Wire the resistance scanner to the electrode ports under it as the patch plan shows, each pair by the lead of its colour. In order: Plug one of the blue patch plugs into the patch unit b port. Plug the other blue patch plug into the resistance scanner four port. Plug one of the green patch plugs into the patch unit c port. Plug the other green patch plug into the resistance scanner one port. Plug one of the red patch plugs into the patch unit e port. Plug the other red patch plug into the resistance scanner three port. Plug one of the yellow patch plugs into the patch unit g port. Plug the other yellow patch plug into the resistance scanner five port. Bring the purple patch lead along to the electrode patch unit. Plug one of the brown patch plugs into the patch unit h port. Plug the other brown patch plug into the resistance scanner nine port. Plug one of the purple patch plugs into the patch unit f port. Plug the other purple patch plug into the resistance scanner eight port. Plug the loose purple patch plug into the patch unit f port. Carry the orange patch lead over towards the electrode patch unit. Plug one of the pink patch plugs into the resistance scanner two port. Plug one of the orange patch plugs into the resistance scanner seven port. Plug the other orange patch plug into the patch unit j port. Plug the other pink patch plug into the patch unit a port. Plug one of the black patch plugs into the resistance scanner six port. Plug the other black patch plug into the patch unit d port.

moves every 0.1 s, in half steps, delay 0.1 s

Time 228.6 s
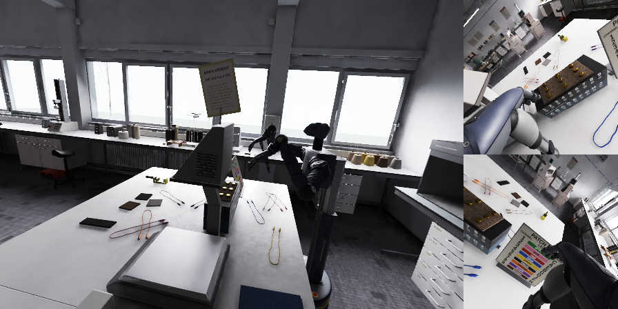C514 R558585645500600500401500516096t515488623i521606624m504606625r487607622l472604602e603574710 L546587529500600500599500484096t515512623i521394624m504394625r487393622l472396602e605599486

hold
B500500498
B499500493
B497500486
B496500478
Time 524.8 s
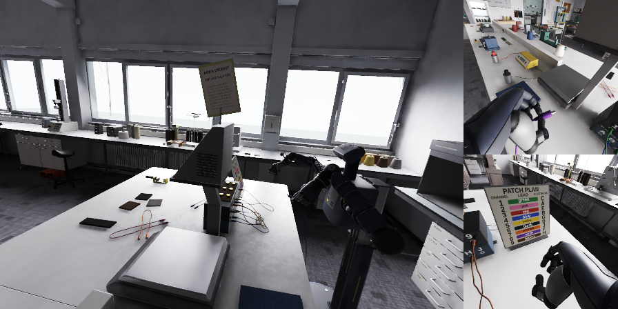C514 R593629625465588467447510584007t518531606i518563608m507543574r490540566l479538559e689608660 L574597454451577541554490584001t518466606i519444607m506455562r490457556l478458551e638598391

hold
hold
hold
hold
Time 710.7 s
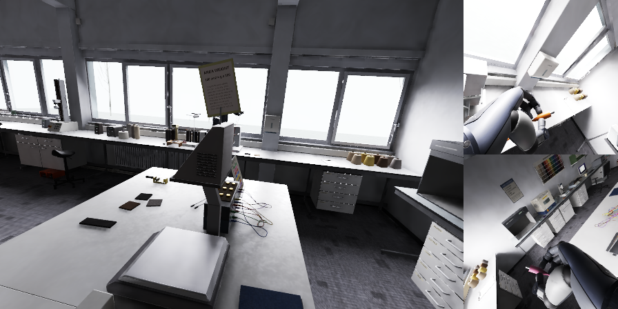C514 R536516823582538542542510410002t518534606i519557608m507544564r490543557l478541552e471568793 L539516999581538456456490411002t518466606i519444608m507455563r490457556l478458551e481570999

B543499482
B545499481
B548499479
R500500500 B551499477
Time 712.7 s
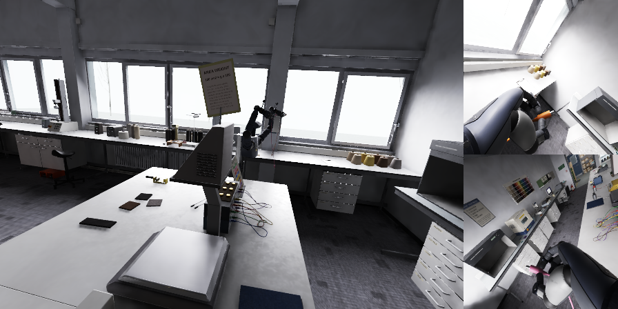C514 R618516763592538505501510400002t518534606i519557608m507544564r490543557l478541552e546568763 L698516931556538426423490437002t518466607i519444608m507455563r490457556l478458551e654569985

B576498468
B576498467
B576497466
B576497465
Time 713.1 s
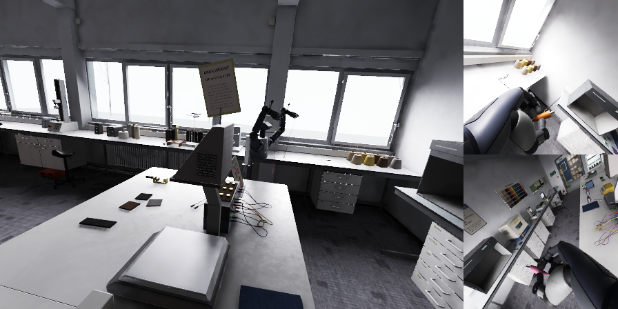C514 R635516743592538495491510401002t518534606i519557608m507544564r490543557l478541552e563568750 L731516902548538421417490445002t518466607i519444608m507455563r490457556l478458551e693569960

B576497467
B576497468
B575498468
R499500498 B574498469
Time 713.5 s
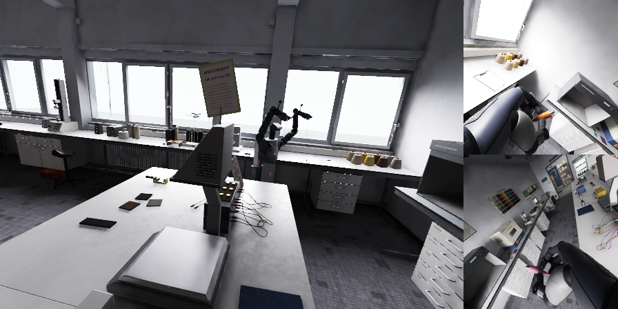C514 R647516724592538487482510402002t518534606i519557608m507544564r490543557l478541552e577568736 L757516874540538417412490453002t518466607i519444608m507455563r490457556l478458551e730569931

B573497467
B572497467
B570498470
B569498471
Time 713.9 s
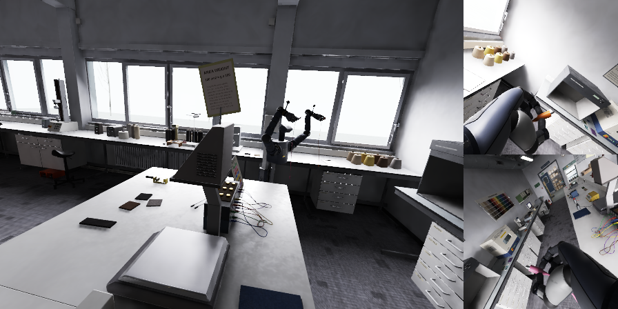C514 R660516699589538477471510405002t518534606i519557608m507544564r490543557l478541552e590568721 L786516836531538413408490463002t518466607i519444608m507455563r490457556l478458551e762569899

B568498469
B566498470
B564498472
B562498473
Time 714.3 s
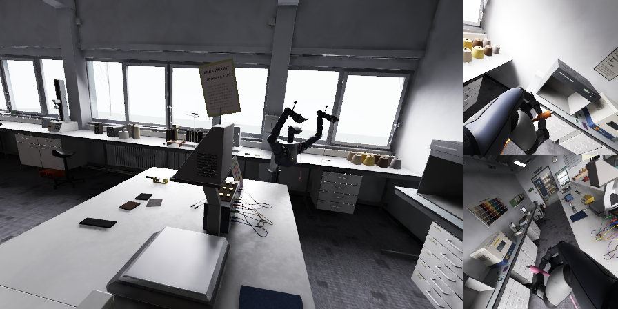C514 R668516678587538468462510408002t518534606i519557608m507544564r490543557l478541552e601568706 L807516802523538410405490472002t518466607i519444608m507455563r490457556l478458551e789569868

B561498474
B559498475
B556498476
B553498478
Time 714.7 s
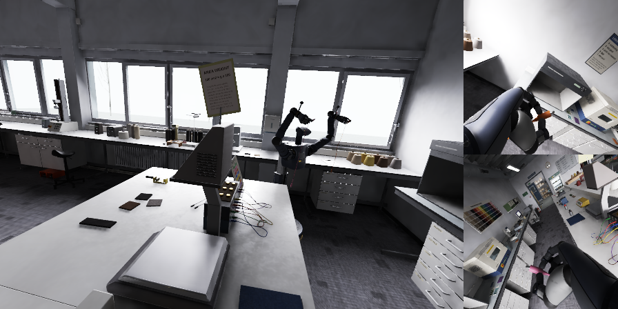C514 R674516659584538461455510411002t518534606i519557608m507544564r490543557l478541552e610568692 L822516771515538409403490480002t518466607i519444608m507455563r490457556l478458551e810569837

B551499479
B548499481
B545499481
R501500503 L498500503 B543499482
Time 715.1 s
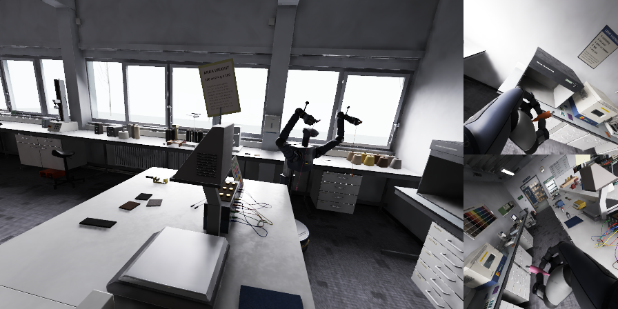C514 R677516642581538456449510415002t518534606i519557608m507544564r490543557l478541552e616568680 L833516744509538408401490487002t518466607i519444608m507455563r490457556l478458551e826569810

B540499484
B537499486
B534499488
B531500489
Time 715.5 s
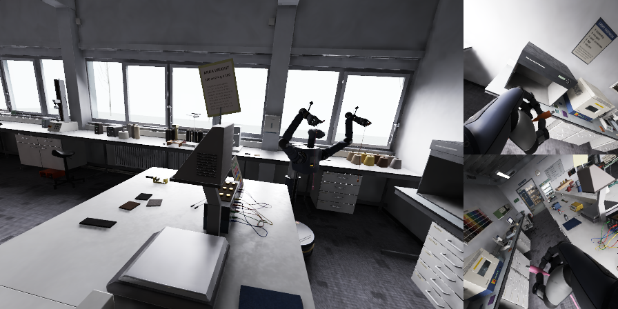C514 R679517629578538451444510418002t518534606i519557608m507544564r490543557l478541552e620568670 L840516722504538408401490492002t518466607i519444608m507455563r490457556l478458551e837570788

B528500490
B524500491
B521500492
B518500493
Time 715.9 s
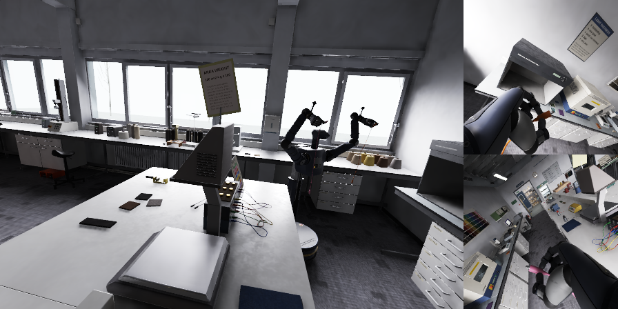C514 R681517620577538449441510420002t518534606i519557608m507544564r490543557l478541552e623568662 L844517707501538407401490495002t518466607i519444608m507455563r490457556l478458551e844570772

B514500493
B511500494
B508500495
hold
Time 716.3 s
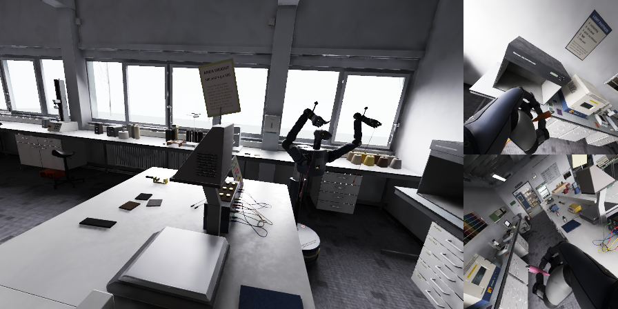C514 R681517615576538447440510421002t518534606i519557608m507544564r490543557l478541552e624568658 L846516700499538407401490497002t518466607i519444608m507455563r490457556l478458551e847570765

hold
R498498504
hold
Lt501495497i500504498
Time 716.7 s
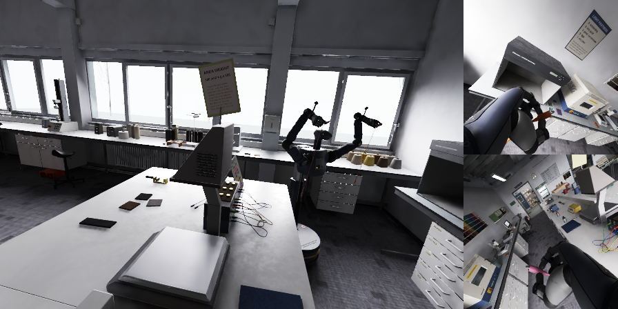C514 R681516615576538447440510421002t518534606i519557608m507544564r490543557l478541552e624568657 L846516700499538407401490497002t518466607i519444608m507455563r490457556l478458551e848570763

hold
hold
hold
hold
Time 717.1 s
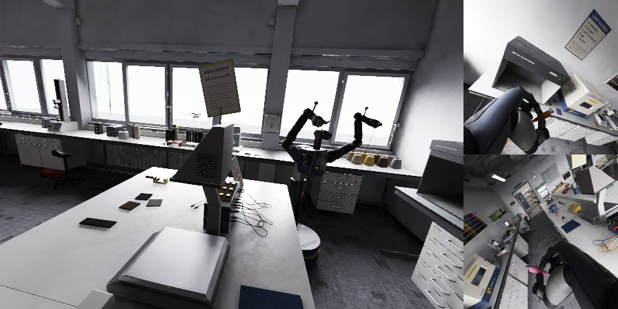C514 R681516615576538447440510421002t518534606i519557608m507544564r490543557l478541552e624568657 L846516699499538407401490497002t519466606i518443608m507455563r490457556l478458551e848570763

hold
hold
hold
hold
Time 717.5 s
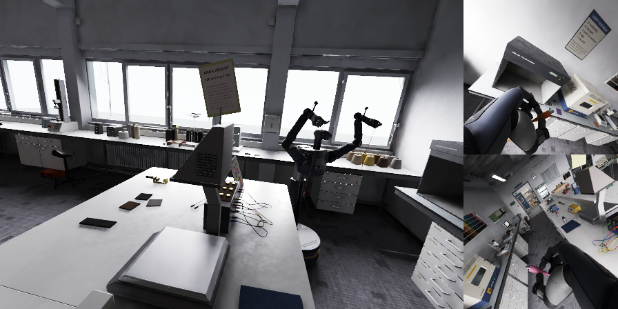C514 R681516615576538447440510421002t518534606i519557608m507544564r490543557l478541552e624568657 L846516700499538407401490497002t519466606i518443608m507455563r490457556l478458551e848570763

B503500498
B508500494
Lt500496499 B514500491
B519500488
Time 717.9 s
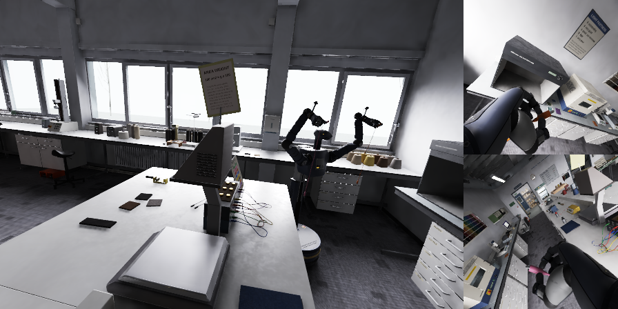C514 R680516615575538446439510422002t518534606i519557608m507544564r490543557l478541552e624568657 L846516697498538407400490499002t519466606i518443608m507455563r490457556l478458551e849570760

B523500485
B528500481
B533499477
R498500499 L499500497 B537499474
